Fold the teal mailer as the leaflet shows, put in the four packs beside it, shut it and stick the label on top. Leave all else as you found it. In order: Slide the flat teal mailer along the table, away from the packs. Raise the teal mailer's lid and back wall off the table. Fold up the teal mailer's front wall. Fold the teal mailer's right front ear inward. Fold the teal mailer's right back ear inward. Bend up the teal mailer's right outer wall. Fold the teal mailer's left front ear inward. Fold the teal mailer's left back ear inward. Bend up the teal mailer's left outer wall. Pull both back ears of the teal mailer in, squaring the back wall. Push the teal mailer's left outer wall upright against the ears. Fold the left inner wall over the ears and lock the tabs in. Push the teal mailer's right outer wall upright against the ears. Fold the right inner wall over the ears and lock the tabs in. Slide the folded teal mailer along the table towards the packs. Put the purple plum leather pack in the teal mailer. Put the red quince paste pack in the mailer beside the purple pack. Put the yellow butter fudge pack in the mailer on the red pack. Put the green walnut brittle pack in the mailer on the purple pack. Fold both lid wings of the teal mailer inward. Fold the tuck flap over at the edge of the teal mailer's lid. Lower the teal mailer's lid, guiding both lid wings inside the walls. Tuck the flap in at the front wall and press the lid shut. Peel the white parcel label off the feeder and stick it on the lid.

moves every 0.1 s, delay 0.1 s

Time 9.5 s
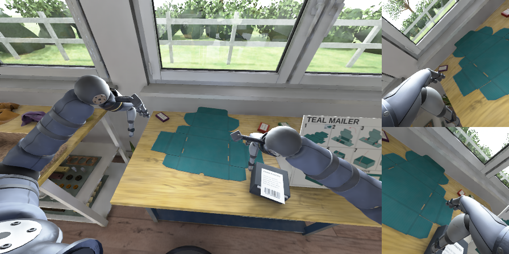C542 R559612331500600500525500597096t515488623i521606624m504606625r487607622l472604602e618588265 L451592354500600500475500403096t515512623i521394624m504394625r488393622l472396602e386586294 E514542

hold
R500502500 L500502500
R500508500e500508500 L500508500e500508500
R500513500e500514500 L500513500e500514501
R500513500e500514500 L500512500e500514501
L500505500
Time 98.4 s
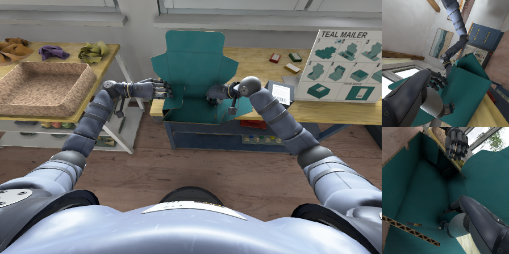C559 R529632363501597525410490543004t514538623i521556625m504558624r487559621l473558610e598605282 L474616360573559534432564536048t515484624i521419626m504422625r487422622l473420609e404611281 E503559

R503481497499489497500t501479501i500519500m500513501l500515500 Li501505500
R505471493499486496500t501479500i500513500r500510500l499513500 Li501507500
R508464491499489496500t500492500r500506500l500508499 Li501508500
R511461488500493498500t500501500
R511467480505496499500m500501500 Li500509499
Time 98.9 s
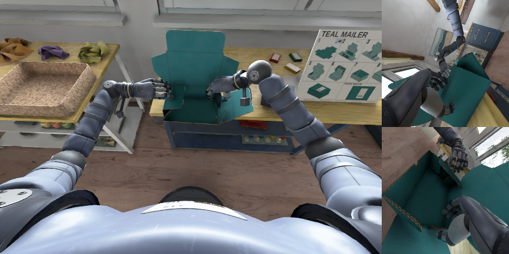C559 R533616358502597525403496525040t515517624i521572625m504571625r487572621l472574609e603597286 L474616360573559534432564536048t515484624i522419626m504422625r487422622l473420609e404611280 E503559

R509477472510498499500t500504500
R507488464514499498500 Li500510499
R504495462516499498500 Li500510499
R501499469513499499500 L500506500
R500499480509500500500 Li500510499
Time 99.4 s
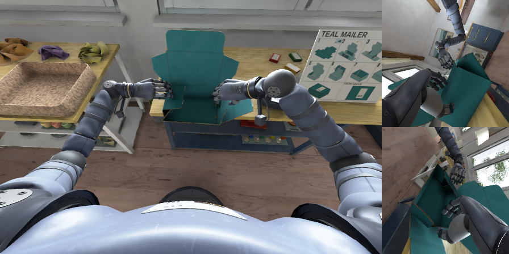C559 R536609342504588547403493521036t515521624i521572625m504572625r487573621l473575609e615597272 L474616360573559534432564536048t515484624i521420626m504422625r487422622l473420609e404611281 E503559

R500500491504500500500 Li501510499
Li501511499
hold
hold
Li500512498
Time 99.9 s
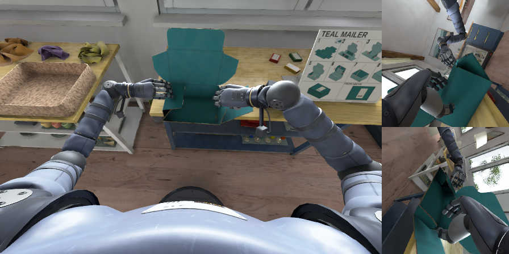C559 R536608339504586551403492521036t515521624i521572625m504572625r487573621l473575609e616598269 L474616359573559534432564536047t515484624i521421625m504422625r487422622l473420609e404611280 E503559

hold
R500501500 Li500513498
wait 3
R500506500t500504500i500496500m500495500r500495500l500494500 Li501513498
R501512500
R501521500t500504500i500496500l500494500
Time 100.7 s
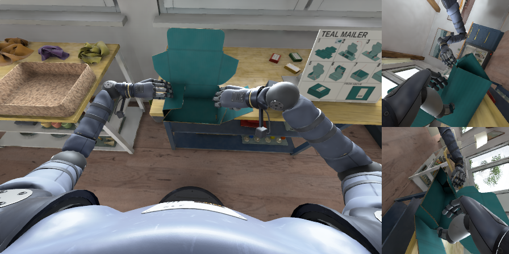C559 R536610339504586551403492521032t515523624i521571625m504570625r487570621l472572609e617598268 L474616359573559534432564536047t515484624i521421625m504422625r487422622l473420609e404611280 E503559

R501528500t500504500i500496500m500495500r501496500l500495500 Li501514498
R501527500i500496500m500495500r500496500l500495500
R501521500t500503500i500496500m500495500r500496500l500495500
R500513500t500504500i500496500m500495500r500496500l500496500
Rt500504500i500496500m500495500r500496500l500496500
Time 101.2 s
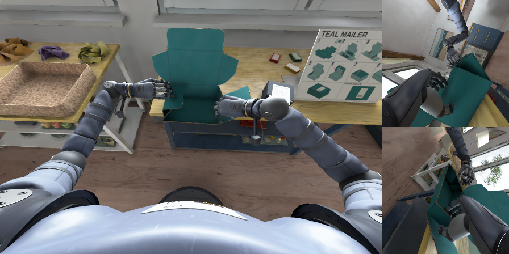C559 R537622339504586550403492521021t515528624i521565625m504563625r487564621l473564609e617601263 L474616360573559534432564536047t515484624i521422625m504422625r487422622l473420609e404611280 E503559

Rt500504500i500496500m500495500r500496500l500496500
R500500501t500504500i500496500m500495500r500496500l500496500 Li501514498
Rt500504500i500496500m500495500r500496500l500496500
Rt500504500i500496500m500495500r500496500l500496500 Li501515498
R498500502499498499500t500504500i500496500m500495500r500495500l500496500
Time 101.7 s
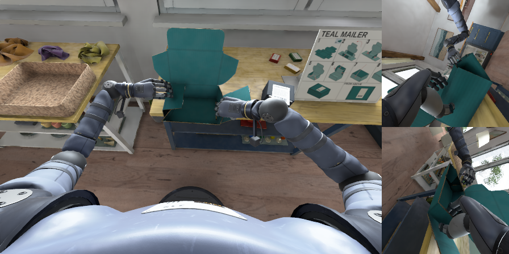C559 R537622339504586551403492521007t515535624i521558625m504554625r487557621l473557609e617601262 L474616360573559534432564536047t515484624i521422625m504422625r487422622l473420609e404611280 E503559

R495500503498496498500t500504500i500495500r500495500l500496500
R491501504496493496500t500504500i500495500r500495500l500497500
R490502505495490495500i500495500 Li500515498
R490503507493490495500t500505498i500498499m500498499r500495500l500495500
R492504509491492496500t501514495i500495497m501496498l500496500
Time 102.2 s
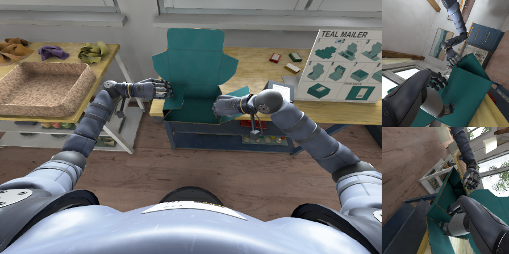C559 R533623341503590544400500508000t515537625i521553626m504551625r487551621l472553609e613600271 L474616360573559534432564536046t515484624i521424625m504422625r487422622l473420609e404611280 E503559

R495507510489494498500t503522490i500491495m501493496
R497509511488496500500t503524490r501496498 Li500511498
R498510511486498500500r501495498
R498511511486498500500m500493497 Li500509499
R498510509490498500500 Li500507499
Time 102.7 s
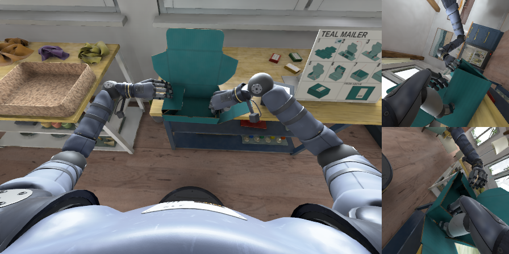C559 R531626345502597523400502500000t515539624i522551624m504551625r487550622l473550609e606598282 L474617360573559534432563536044t515484624i521428625m504422625r487422622l473420609e404611280 E503559

R499507506493499500500r502494497 Li500505499
Li500504499
R500504501 Li500503499
Li500502500
Li500501500
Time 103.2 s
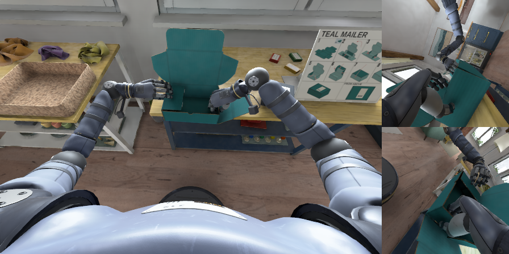C559 R531628346502599517400502498000t515538624i522551624m503551625r488550622l473550609e604598284 L474617360573559534431563536044t515484624i521427625m504422625r487422622l473420609e404611280 E503559

Li500501500
Li501500500
Li501500500
L500503501500498503500i501499500
L502502502500496506500
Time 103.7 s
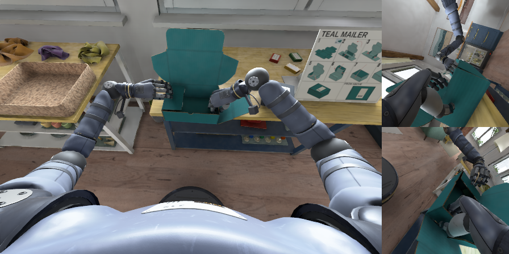C559 R531628346502599517400502498000t515538624i522551624m503551625r488550622l473550609e604598284 L474617360571560535430562535046t515484624i521425625m504422625r487422622l473420609e404611280 E503559

L504501502499494511500i500499500
Ri499493498m502492496 L504501503499492515500
L505501503500491516500
L506501504500490517500
L506503504500490518500
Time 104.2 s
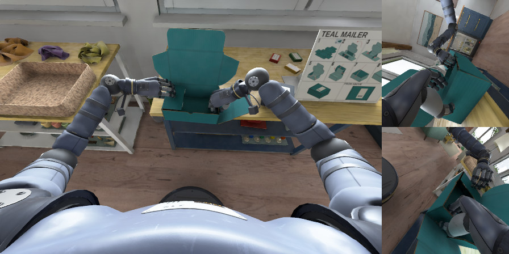C559 R531628346502598517400502498000t516539624i521552625m505551626r488549622l473550609e604598284 L476617361549576543413542524047t515484624i521421625m504422625r487422622l473420609e398605281 E503559

L505505504500490518500
L504508504500491518500
L504510504500492518500t500496500i501501500m500504500r500505500l500503500
L503512505500492518500t500495500i501500500m500505500l500504500
L503513506500492517500m500505500r500506500l500504500
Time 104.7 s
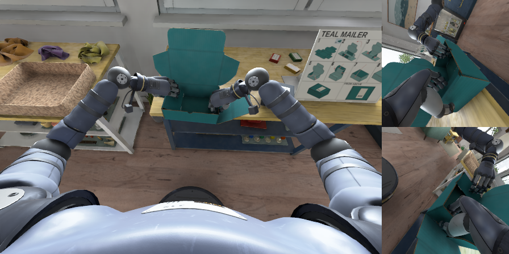C559 R531628346502598517400502498000t516539624i521552625m505551626r488549622l473550609e604598284 L477620363514586549401511510043t515481624i521421625m504425625r487425622l473422609e397599287 E503559

L502513506501494514500t500496500m500505500r500506500l500504500
L500515506501496512500t500497500i499500500m500499500r500506500l500504500
L498516507500498508500t500497500m500499500r500506500l500505500
L498515506499499505500t500497500r500506500l500504500
L497511505t500497500r500506500l500505500
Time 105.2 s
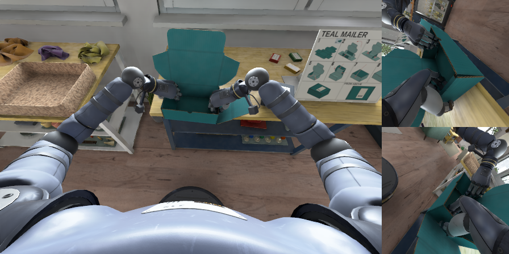C559 R531628346502598517400502498000t516539624i521552625m505550626r488548622l473550609e604598284 L477627366495587550400492503039t515477624i521421625m504426625r487433622l473428609e401599292 E503559

L495508504499500501500t500497500r500501500l500505500
Rt503521491i499491495m500492495 L495504503t500499500l500505500
L495502502499500499500t500494499i500504500m500502500r501493500l500495500
L495500502499501498500l500495500
L495499501500502496500i500504500m500503500r500497500
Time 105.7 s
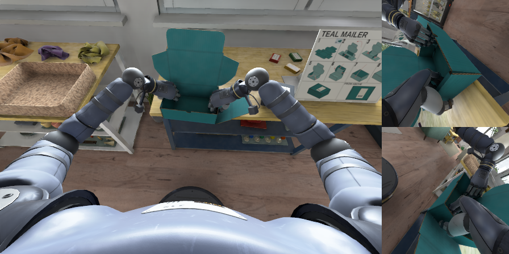C559 R531628346502598517400502498000t517540624i522553624m505550625r488547621l473550609e604598284 L475629367495587549400492504033t515473624i521423625m504426625r487431622l473430609e401599291 E503559

R500502500 L496497501500503493500t500496499i500503499m500503499r500502499l500500499
L497497501499504491500t500496499i500504499m500504499r500502499l500501500
L498497501499505491500t500495499i500504500m500504499
L498497501499505491500t500494498m500504499
L498498500500504492500t500493498i500504500l500501500
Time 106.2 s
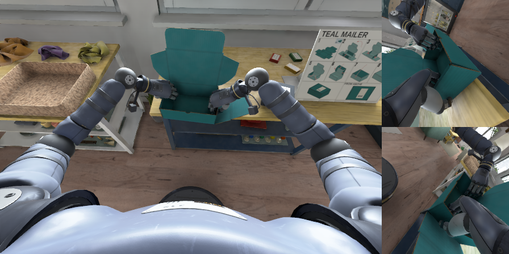C559 R531628346502598517400502498000t517540623i522554625m505550625r488546621l473550609e604598284 L474628368513587547401508512027t516469623i521426625m504428625r488431621l473429609e399599288 E503559

L499499500500503495500t500492498i500505499m500504499
Lt500492498i500505499m500505499r500501500l500501500
L501500501500500499500t501491498i500505499
L501500500t501489497i500505499m500505499r500501500l500501500
Lt501488497i500505499m500505499r500501500l500502500
